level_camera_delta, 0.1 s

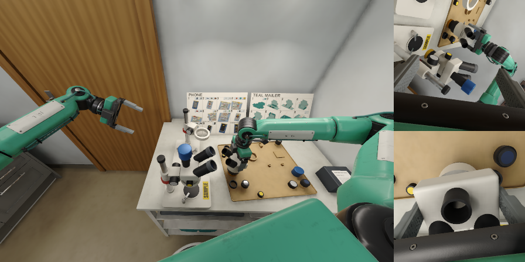R 200 552 388, 1 100 1, 15 1 -99, 98. L -270 356 451, 86 50 -3, 49 -83 25, 110. Base. Camera 683, 0 68 73, 100 0 0

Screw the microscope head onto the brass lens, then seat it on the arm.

R500502500500502500487 L500500500 B500500500
